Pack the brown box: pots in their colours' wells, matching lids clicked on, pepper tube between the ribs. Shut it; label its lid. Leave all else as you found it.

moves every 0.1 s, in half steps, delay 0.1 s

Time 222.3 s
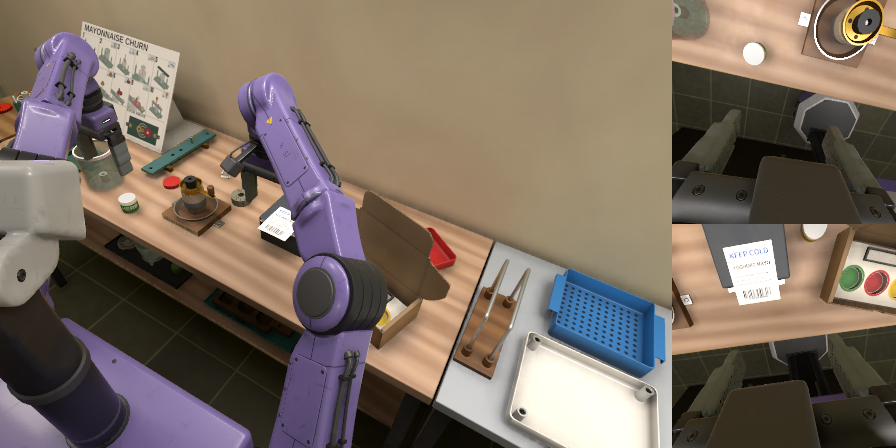C543 R479631395500600500589500454094e508598320 L388632423500600500589500454094e413584343

hold
L500502500
L504508497495502502500
L507518495487506502500e488498510
L512530490479512505500e480496517
L514542487472520506500e468494522
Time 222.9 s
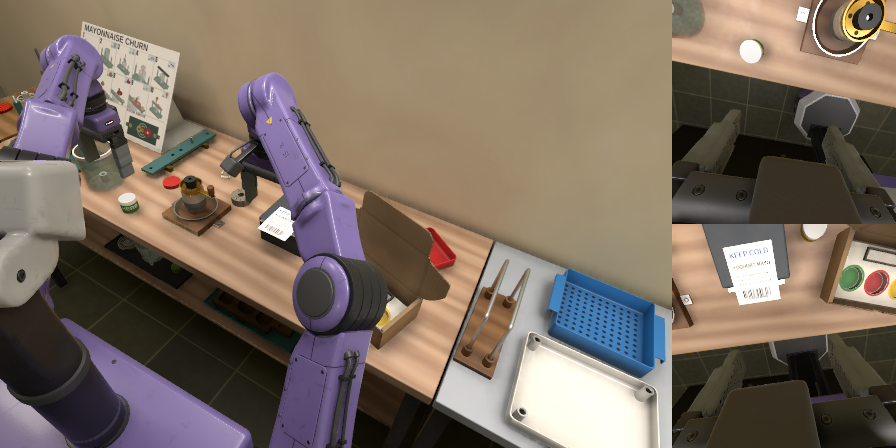C543 R479632395500600500589500454094e508598320 L389634422499600494587498452094e411584345

L518550482467526507500e463496528
L522552480463534510500e452498536
L524550481461540509500e442498542
L522546484462548507500e427502550
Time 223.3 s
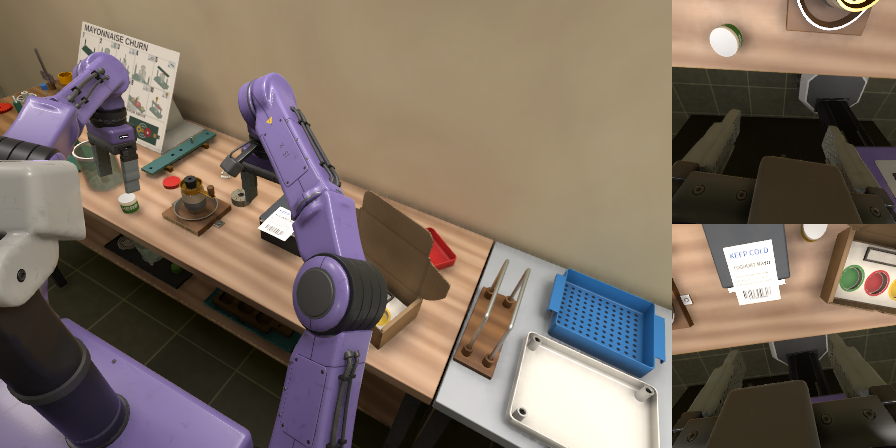C543 R479632395500600500589500454094e508598320 L393643419490596473577490437094e403583350

L518542491465554502500e412506556
L514534503472560497500e397514559
L508522515481560490500e388524559
L505512525490558484500e383534556
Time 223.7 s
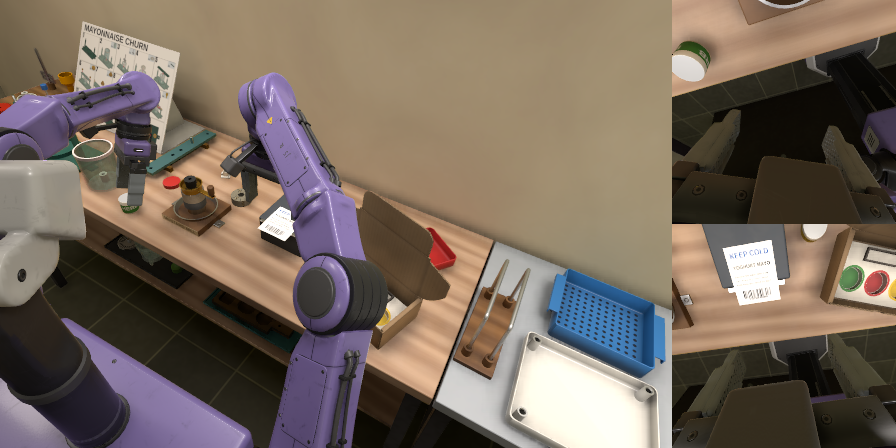C543 R479632395500600500589500454094e508598320 L395650419479590461551476417094e386585360

L498500533499554479500e381544551
L494490542509548478500e383552543
L486480549517542475500e387558535
L478472551522534475500e395564528
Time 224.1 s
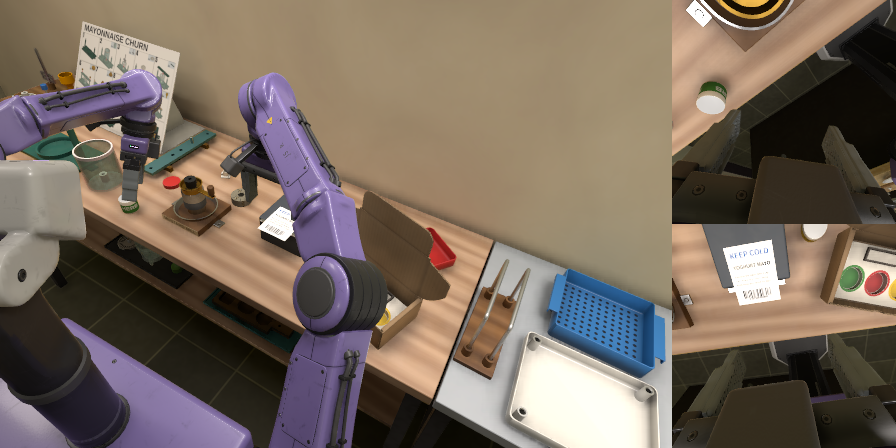C543 R479632395500600500589500454094e508598320 L394649426480594471520475405094e366594368

L469468551525526475500e403566521
L459466548525516477500e414566514
L454468546527510478500e426562508
L452470540524506481500e437556503
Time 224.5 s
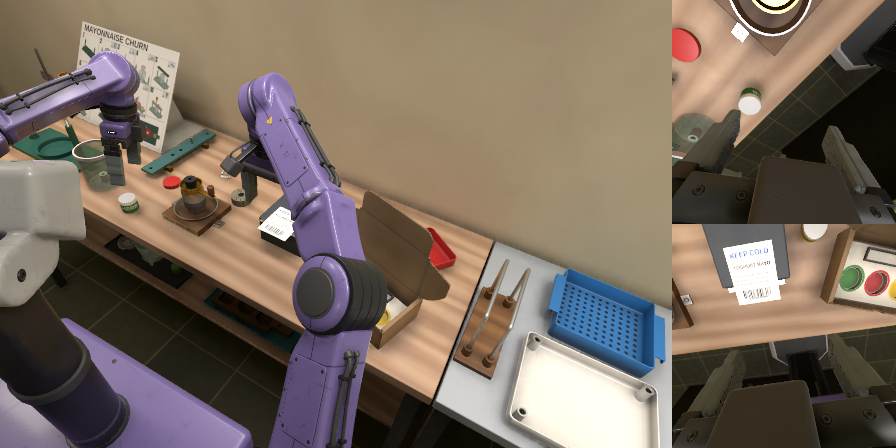C543 R479632395500600500589500454094e508598320 L389644434490598486505486401094e353602371

L455474530521502486500e450548501
L461480523515500490500e463538501
L472488515511498492500
L485494508
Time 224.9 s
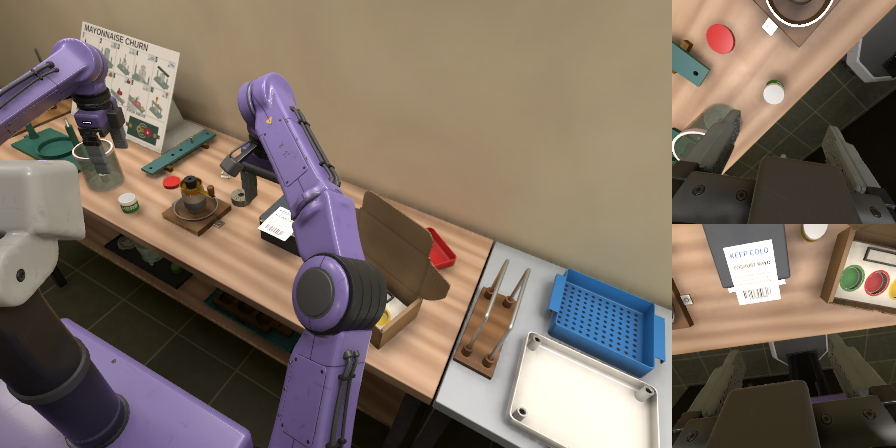C543 R479631395500600500589500454094e508598320 L380639439499600499503499400094e342612371

hold
hold
hold
hold
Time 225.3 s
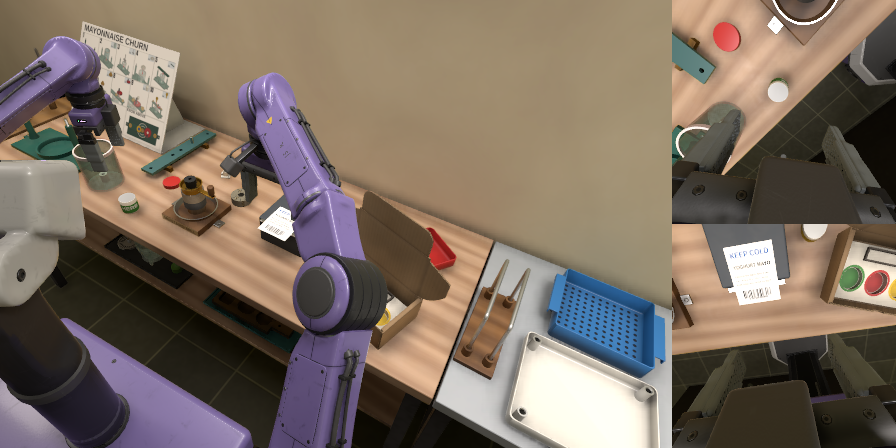C543 R479632395500600500589500454094e508598320 L379639440500600500504500400094e342613371

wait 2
R503500504504502497500
R505500507507504495500
R505500512512506490500
R508500515516508486500
R507500522522510484500
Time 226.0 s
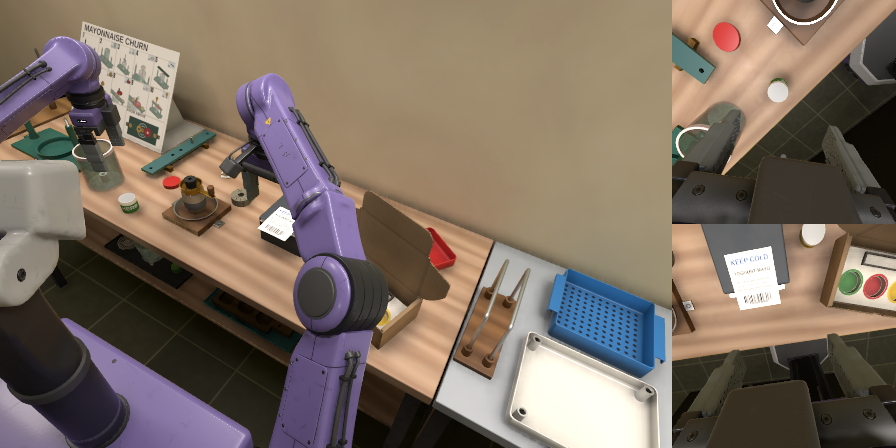C543 R479632397504600505588499452094e509597319 L380639440500600500504500400094e342613371

R508498527527512483500
R506496532533514484500e500484482
R502492535538514484500e499480477
R496486538544514485500e500478475
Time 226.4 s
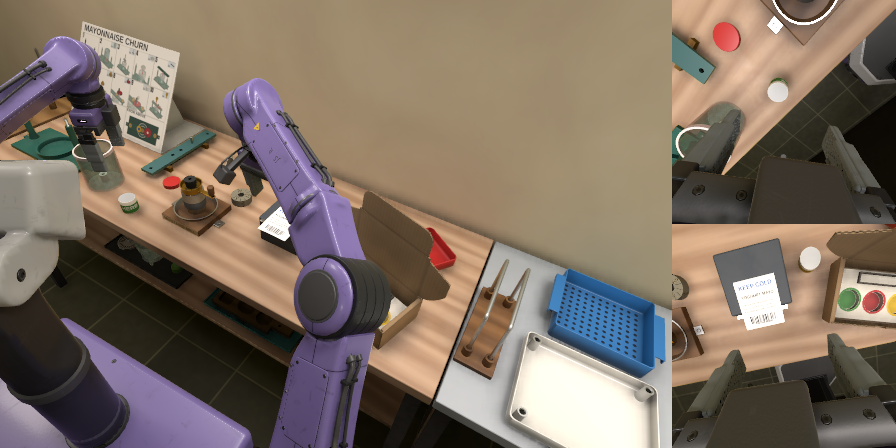C543 R481631402515597521583499445094e509595316 L380639440500600500504500400094e342613371

R486480540549512487500e502480474
R475474543556508493500e503478472
R463470541559504499500e503478468
R448466538563498506500e502476465
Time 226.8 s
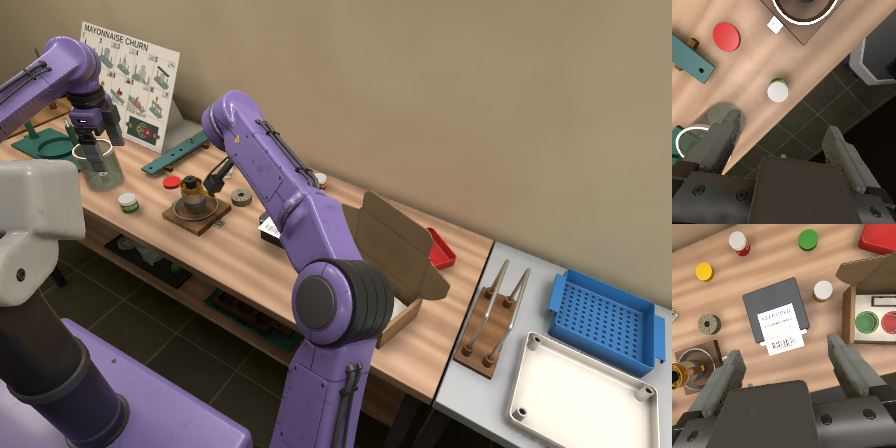C543 R478628409523585547580511441094e509591311 L380639440500600500504500400094e342613371

R432462530563492513500e503478463
R417460524561486521500e504478462
R408456517558476528500e506478463
R406454512554468531500e508480463
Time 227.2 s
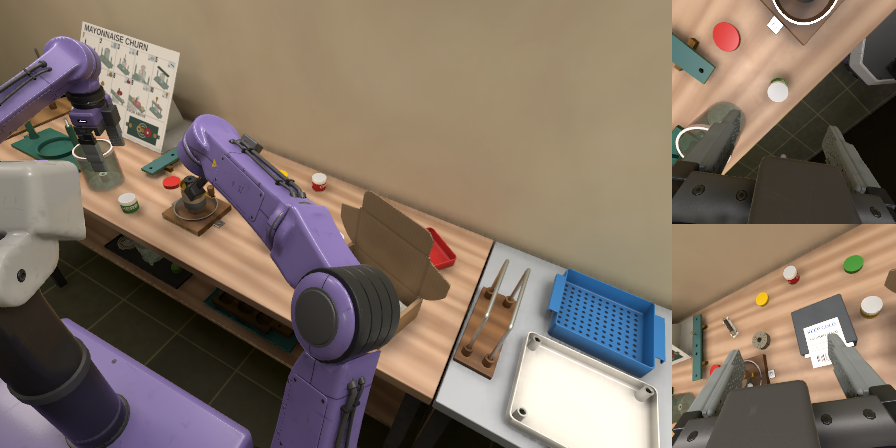C543 R468622414516566573580535451094e509588307 L379639440500600500504500400094e342613371

R411450506549460532500e512484464
R424446503543454529500e517488468
R443438506541450526500e521492473
R469432508538448518500e525496477
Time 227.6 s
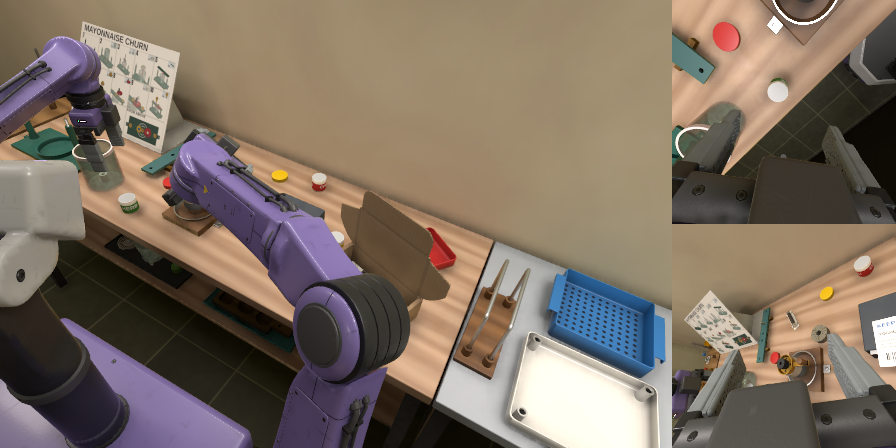C543 R450612416484538591577562488094e511585299 L379639440500600500504500400094e342613371

R493428510537448508500e530502482
R518430509534448500500e534504486
R538438504533448493500e535506489
R552452496531448484500e537508490
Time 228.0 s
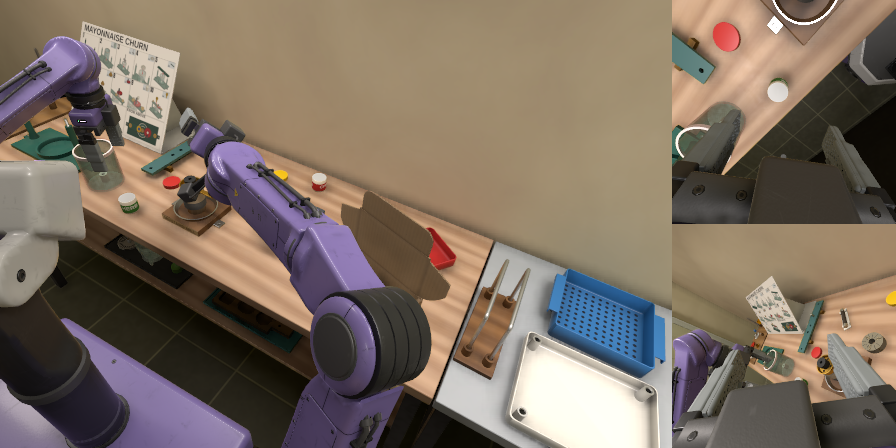C543 R448602417457519588573565521094e515585297 L379639440500600500504500400094e342613371

R556474480525448477500e537510490
R550496465519448472500
R541516447513446466500
R529536432507442461500
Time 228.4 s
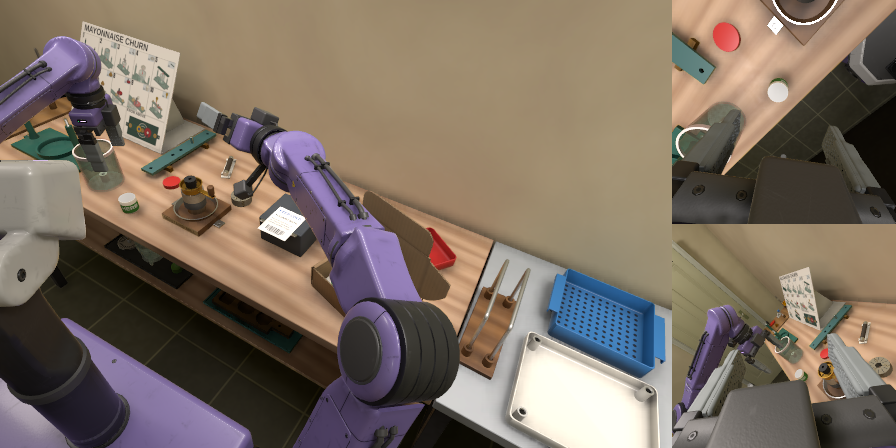C543 R458596413430513571566549557094e523587295 L380639440500600500504500400094e342613371

R518554414501438455500
R509570401493438449500e520508497
R506582393489438443500e517508498
R511588388486440436500e513508500
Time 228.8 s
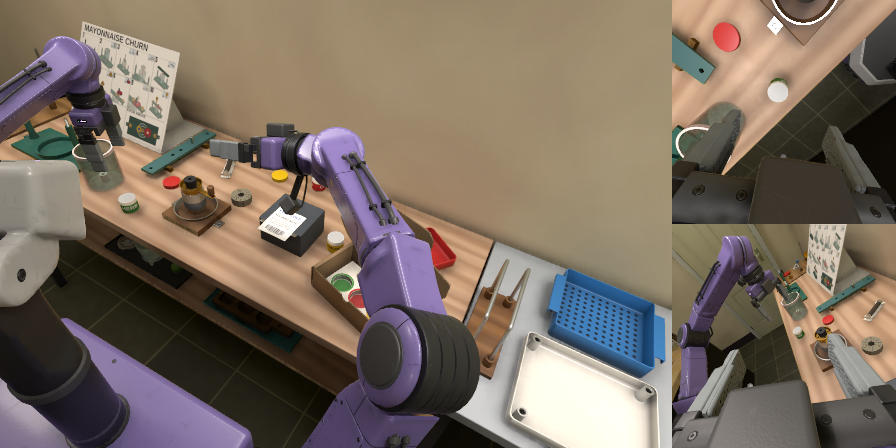C543 R462604401417530546555534577094e526588294 L380639440500600500504500400094e342613371

R521590391484442431500e508506502
R535584399484448426500e504504505
R550576413487456426500e504504505
R563562427489462426500e503504504
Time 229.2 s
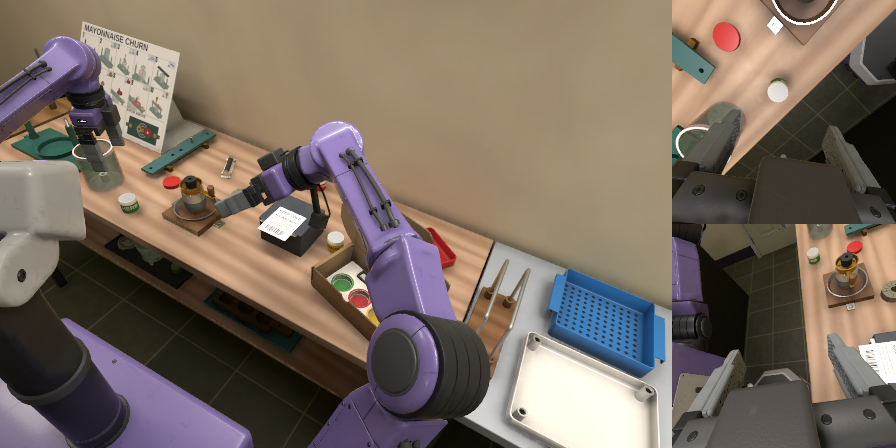C543 R465620382426565514537522590094e528589293 L380639440500600500504500400094e342613371

R571548442492470428500e502502505
R574532458495476432500e500502504
R574520471498482438500e500500504
R569510480502486445500e498500504
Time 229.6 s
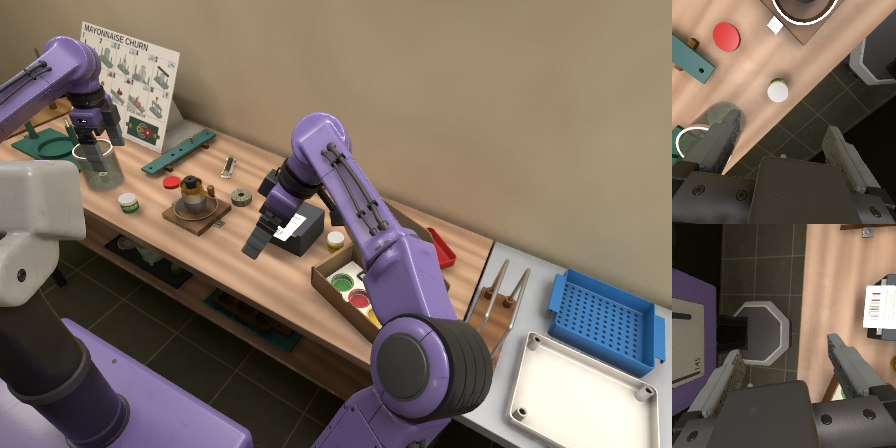C543 R478629371459591499527513596094e529589293 L380639440500600500504500400094e342613371

R563502488503490452500e499500502
R551496493503492461500e499502502
R540494496502494470500e498500504
R530494498503496477500e499500502
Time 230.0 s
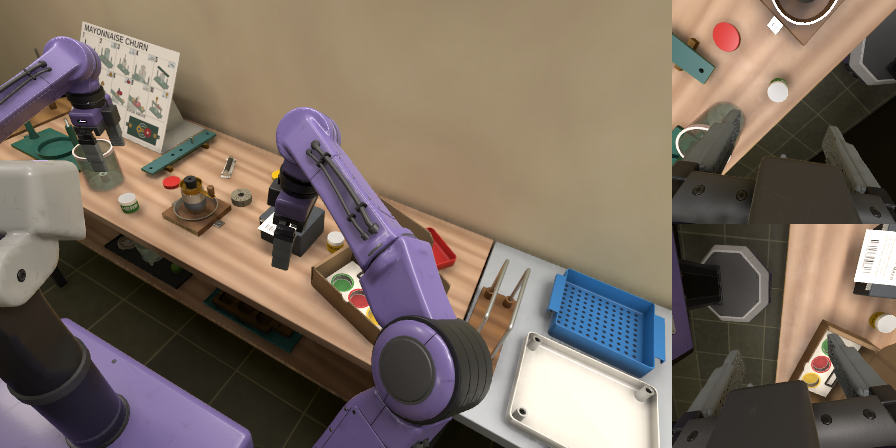C543 R490630369489599499523504597094e529590294 L380639440500600500504500400094e342613371

R519496499501498485500e499500502
hold
hold
hold
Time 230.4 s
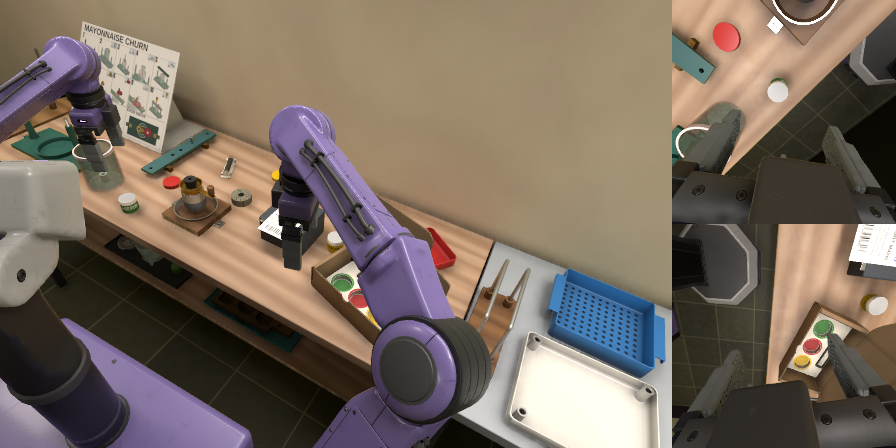C543 R494629368500600500521500598094e529590294 L380639440500600500504500400094e342613371

R505510525500496496461
R509522552500490491500
R514538586498486486500
R516546603498482483500
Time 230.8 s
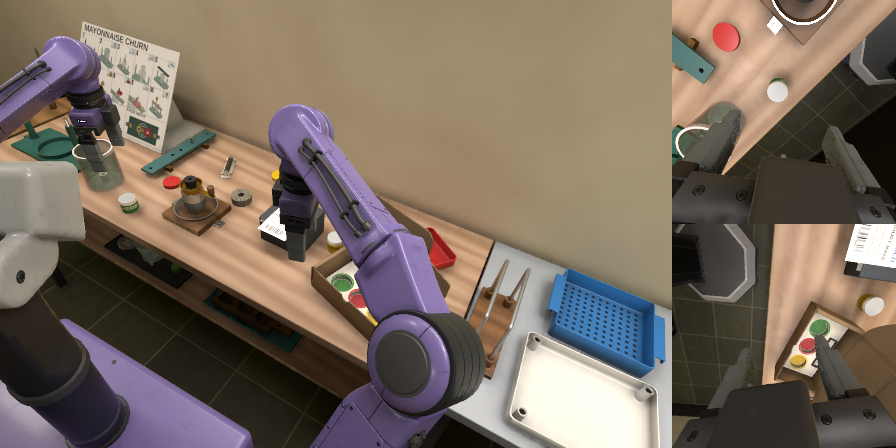C543 R495632374503600500518500598055e526591300 L380639440500600500504500400094e342613371

R518550613499482481500
R519550614499480479500
R521550615501480480500e445562597
R522552613501480480500e441572596
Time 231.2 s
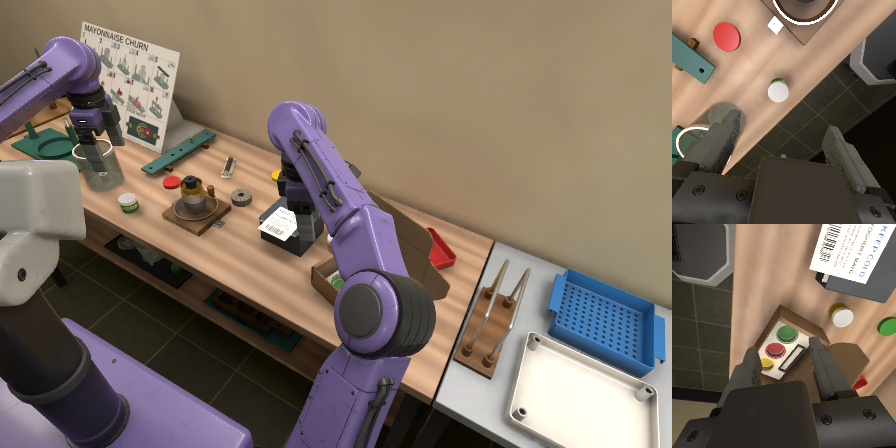C543 R497639391513599499508500600055e519596313 L379639440500600500504500400094e342613371

R528560607500482482500e444580586
R535572593501486485500e453578572
R548584568501492489500e484568548
R556592543e516552526
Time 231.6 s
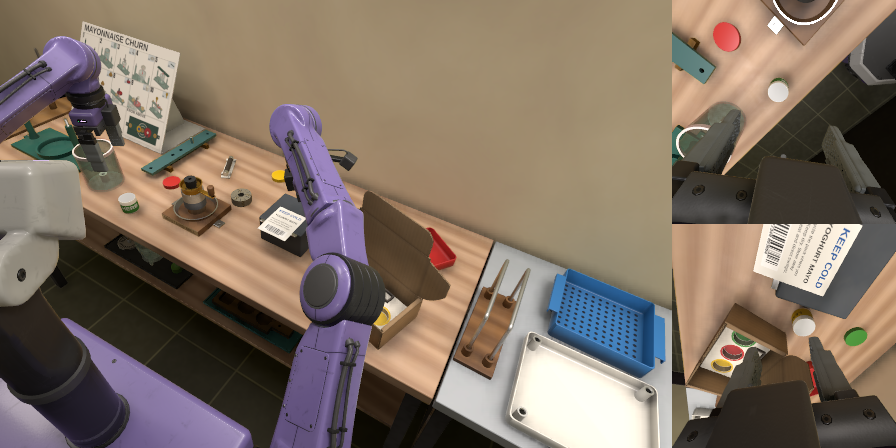C543 R502649409523597500498501600055e509610329 L379639440500600500504500400094e342613371

R555582524e530536511
R544566514
R525538509
hold
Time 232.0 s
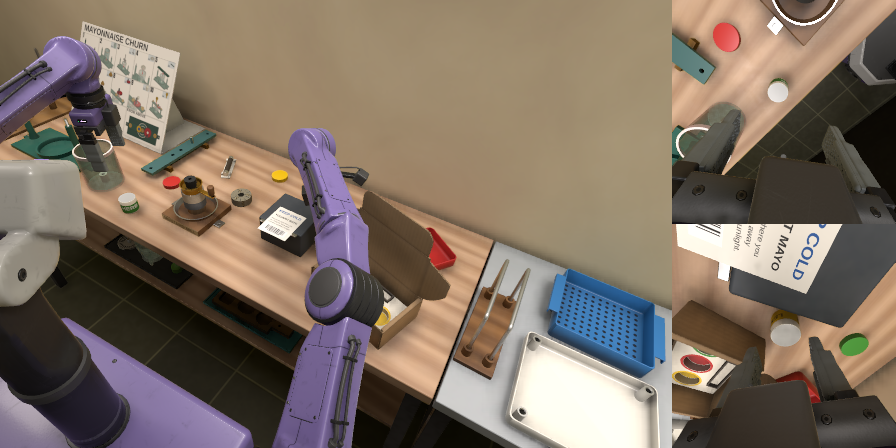C543 R511665416526597501496500600055e512619333 L380639440500600500504500400094e342613371

hold
hold
hold
R502518501
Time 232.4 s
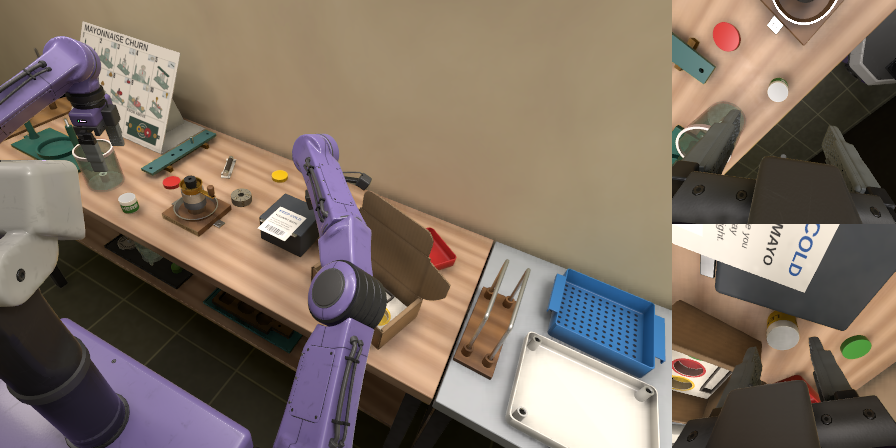C543 R512666416526597501496500600055e513619333 L379639440500600500504500400094e342613371

R502534501
R500546500
R500542500
R498528499
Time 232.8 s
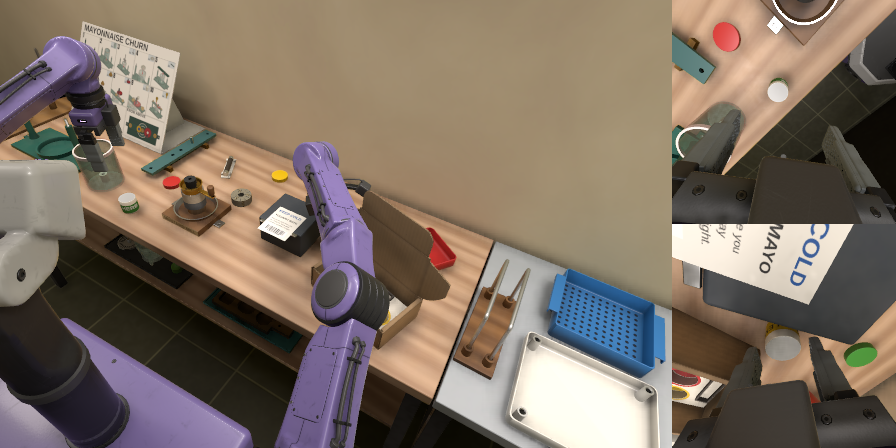C543 R512672416526597501496500600055e514620333 L380639440500600500504500400094e342613371

hold
R501502498
hold
hold
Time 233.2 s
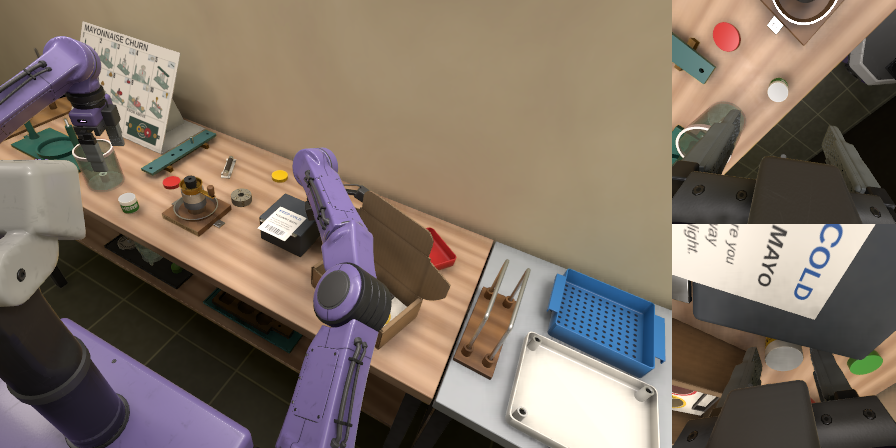C543 R512674416526597501496500600055e515620333 L379639440500600500504500400094e342613371

R500500500500500500483
hold
hold
hold
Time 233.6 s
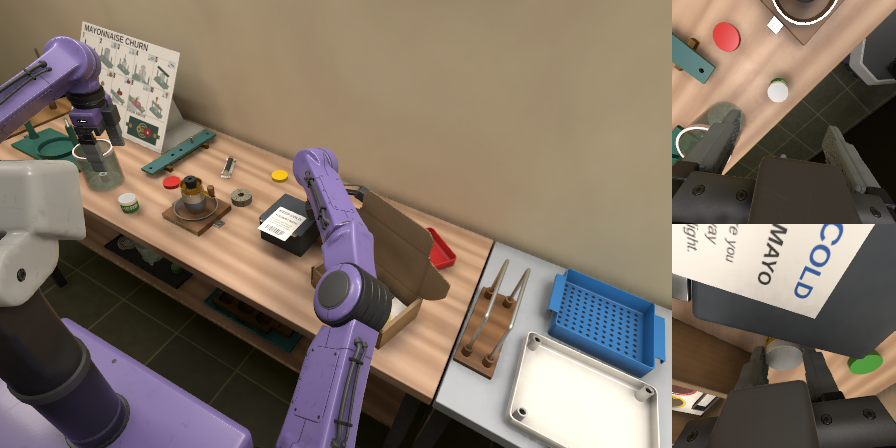C543 R512674416526597501496500600040e515620333 L380639440500600500504500400094e342613371

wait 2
R500496500
R493478505
R485458508500502500500
R476454503500514500500
R470466493500528500500
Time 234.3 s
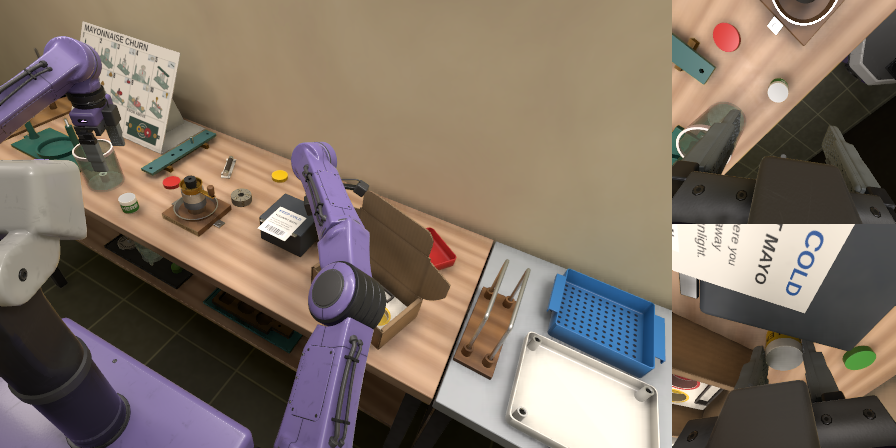C543 R510669417526597500498500600040e511620334 L380639440500600500504500400094e342613371

R468480483500538500500
R471486478501542498500
R478484473501544498500
R483478468500544500500
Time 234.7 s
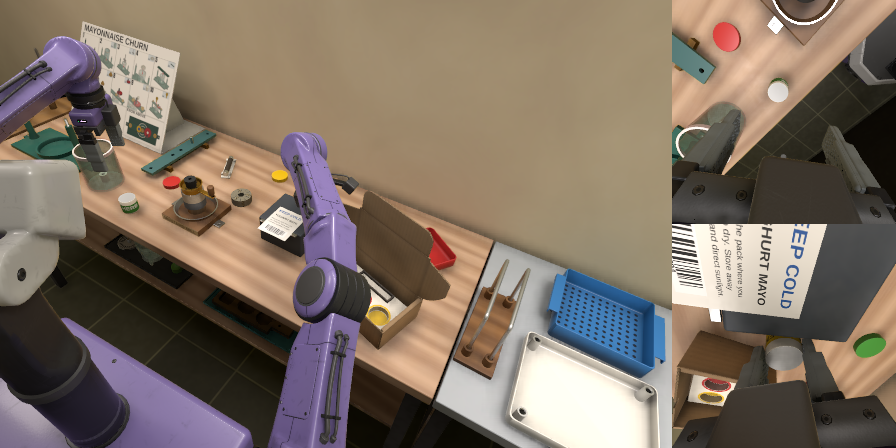C543 R505666414526597495519500598040e507619335 L380639440500600500504500400094e342613371

R492470464499544502500
R499464463499542502500e509476487
R504462462500542500500e513474484
R506462463500542500500
